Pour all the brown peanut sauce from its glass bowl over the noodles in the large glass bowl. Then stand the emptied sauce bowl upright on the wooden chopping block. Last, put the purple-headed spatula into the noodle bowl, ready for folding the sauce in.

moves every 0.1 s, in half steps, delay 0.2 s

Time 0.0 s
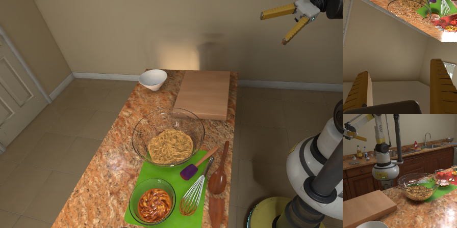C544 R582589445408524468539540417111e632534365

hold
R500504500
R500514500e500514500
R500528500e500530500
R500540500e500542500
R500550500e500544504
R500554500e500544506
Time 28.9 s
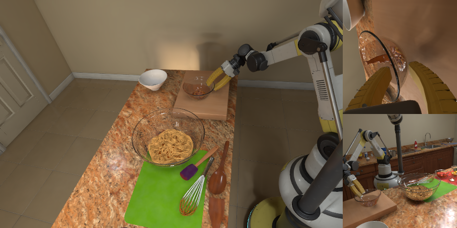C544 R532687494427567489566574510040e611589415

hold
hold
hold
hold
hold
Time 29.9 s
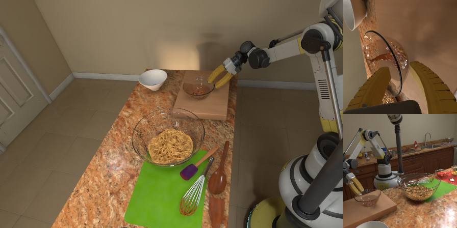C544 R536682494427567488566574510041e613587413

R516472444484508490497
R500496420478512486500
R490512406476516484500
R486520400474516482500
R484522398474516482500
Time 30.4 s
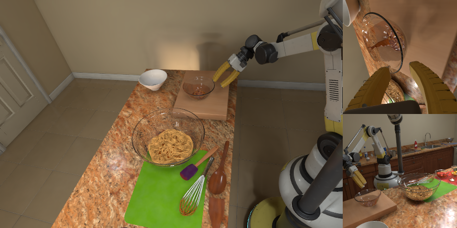C544 R540674480432571486573569495041e617579401

R484524396474518480500
R484524396474520480500
R484526398476520480500
R482528400476518480497
R480528400476520480500
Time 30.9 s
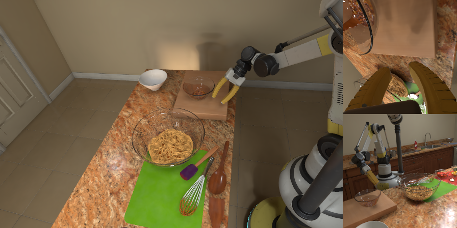C544 R536681453441578480580551467038e617574388

R480530400478520480500
R480530400480522478500
R480532400480522478500
R478534400480522478500
R478534402482524478500
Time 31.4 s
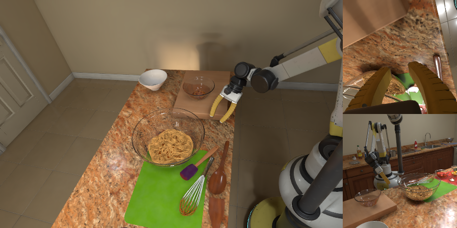C544 R531689427452584475578528444036e617572379

R478530408482522480500
R480528416484520480500
R484522436486516486500
R490514460492510492500
R498506482496504496500
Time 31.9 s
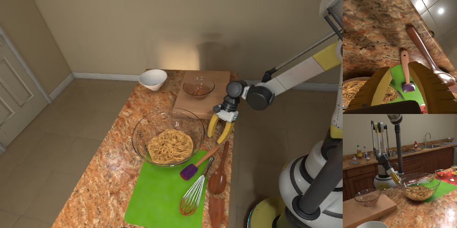C544 R526697403463588471568504427036e613572375

hold
hold
hold
hold
R494510498
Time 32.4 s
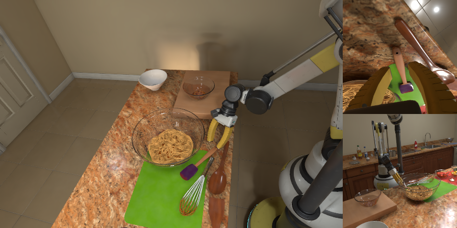C544 R525698399465589470566500425036e611572374

R490520494
R484534488
R484542486
R486542488
R492532494
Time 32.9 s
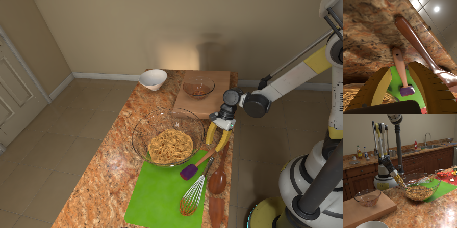C544 R523704397465588469566500425036e607573376

R496520496
R498510498
R498506498
hold
hold
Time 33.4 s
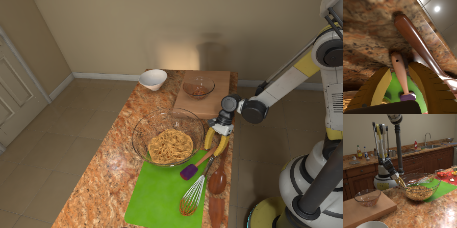C544 R521709396465588469566500425036e600576380

R498506498500500500490
R498506498500500500490
R498506498500500500490
R498506498500500500490
R496506500500500500490
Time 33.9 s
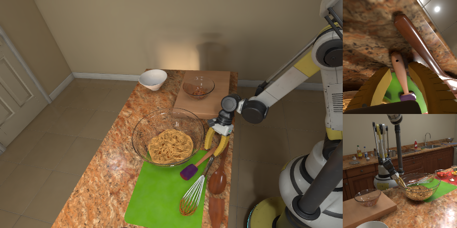C544 R521709396465589469566500425030e600576380

R496506500500500500490
R496506500500500500490
hold
hold
hold
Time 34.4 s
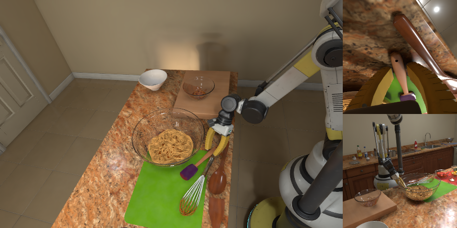C544 R521709396465589469566500425029e600576380

R498506500500500502493
hold
hold
hold
R500504508
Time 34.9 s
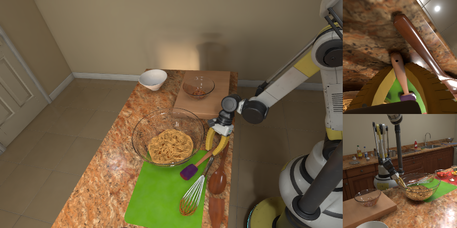C544 R521709396464588469566500425020e600576380

R504502524500498500500
R514502546500494500500
R522502568500492500500
R530502578502492500500
R536502578502494498500
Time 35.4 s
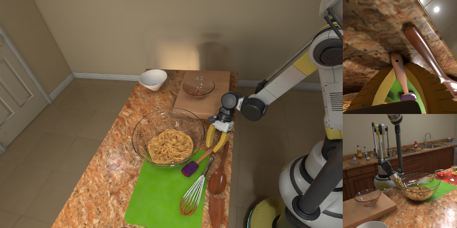C544 R523709402465588468568500427020e600577382

R542502570
R544502560500504498500
R542502544500510500500
R540502530502516498500
R540502518502524498500
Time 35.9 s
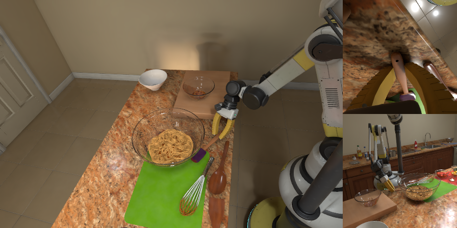C544 R533709420465588467569500428020e603578390

R538502506502532500500
R540502500500536500500
R538500494500538500500
R538502496500538498500
R538502494500538500500
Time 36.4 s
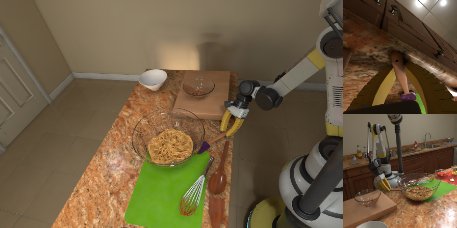C544 R543709423458588477549500413020e609576388

R538502494500538500500
R536502496500538500500
R534502496500536498500
R536500496500534498500
R530500496500528500500
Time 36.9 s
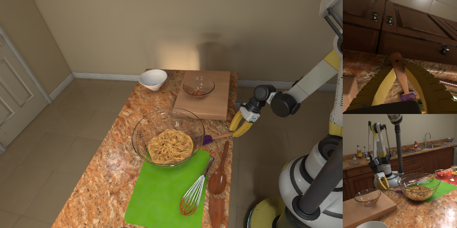C544 R553709422453588493516500401020e616572381

R520500496500520500500
R510500498500512500514
hold
hold
hold
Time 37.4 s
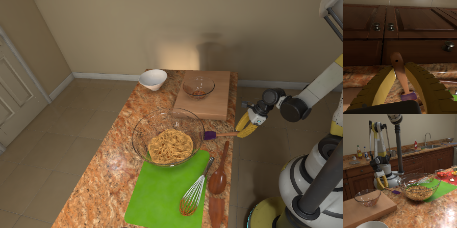C544 R559709421453588502497500400020e620571376

hold
hold
hold
hold
hold
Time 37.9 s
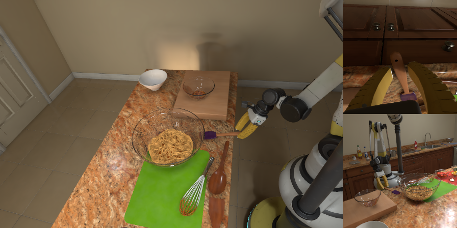C544 R559709421453588502497500400033e620571376

hold
hold
R500506500
R500510500
R500512502
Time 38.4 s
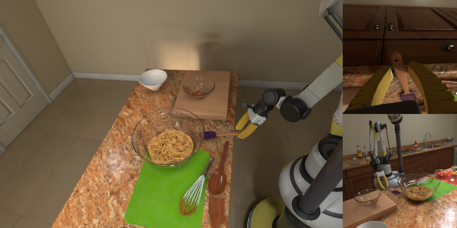C544 R559709421453588502497500400033e620571376

R500510500
R500508500
hold
R500500500
R500498500500500500467
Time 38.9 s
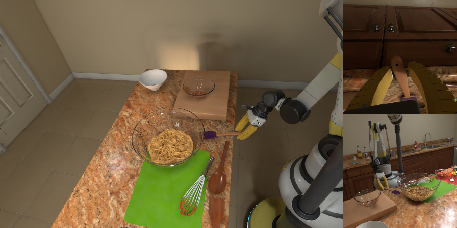C544 R558712421453588502497500400033e618572379

R500500500
hold
hold
hold
hold
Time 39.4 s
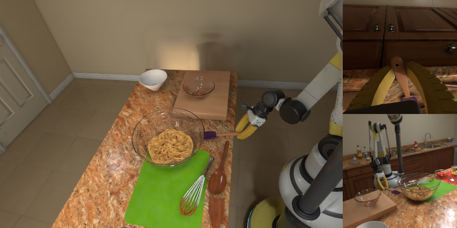C544 R558712421453588502497500400021e618572380

R500498500
R500486500
R500474500
R500466498
R500466498
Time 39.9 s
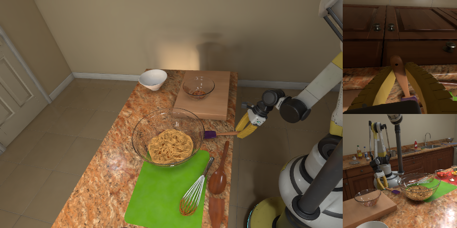C544 R559710422453588501497500400019e619571378

R500478500
hold
R498500502500500500500
hold
R500498500
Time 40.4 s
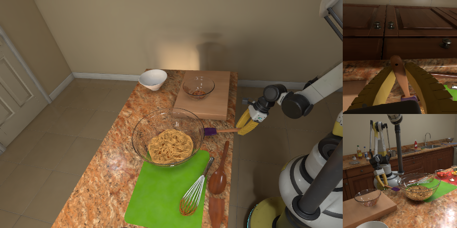C544 R559704421453588502497500400019e625569369

R504488500
R508472500
R518444498
R524422498
R528408498
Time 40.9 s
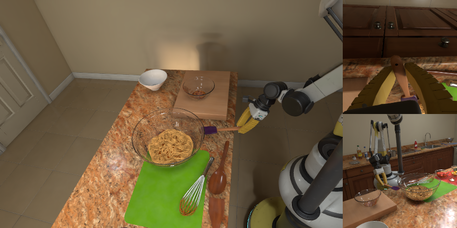C544 R560700421454589501497500400019e628569365

R526404498
R524402498
R518404498502500500500
R504416496502496498500
R484432496500494494500
